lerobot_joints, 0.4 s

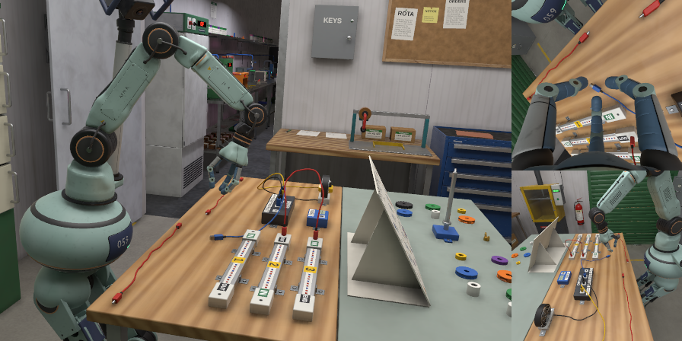R joints -19 19 106 -8 71 -2, 348 98 142, -34 -21 -92, 83 39 -40, 30, tips 0 -24 146, 20 12 146, -20 11 146. Torso joints 276. Base. Camera 754 -1245 561, -21 95 -25, 97 23 5
{"j1.pos": -19.0, "j2.pos": 19.4, "j3.pos": 105.9, "j4.pos": -8.1, "j5.pos": 70.6, "j6.pos": -1.9, "grip.pos": 21, "thumb_x.pos": 0.0, "thumb_y.pos": -23.7, "thumb_z.pos": 146.5, "index_x.pos": 20.4, "index_y.pos": 11.6, "index_z.pos": 146.3, "middle_x.pos": -19.6, "middle_y.pos": 11.3, "middle_z.pos": 146.4, "t1.pos": 276.4, "forward.pos": 0.0, "left.pos": 0.0, "turn_left.pos": 0.0}

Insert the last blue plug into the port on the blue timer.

{"j1.pos": -13.3, "j2.pos": 39.2, "j3.pos": 85.9, "j4.pos": -13.2, "j5.pos": 84.1, "j6.pos": -12.3, "grip.pos": 22, "thumb_x.pos": 0.0, "thumb_y.pos": -23.6, "thumb_z.pos": 147.0, "index_x.pos": 20.5, "index_y.pos": 12.2, "index_z.pos": 146.5, "middle_x.pos": -19.9, "middle_y.pos": 11.5, "middle_z.pos": 146.5, "t1.pos": 276.4, "forward.pos": 0.0, "left.pos": -0.1, "turn_left.pos": 0.0}
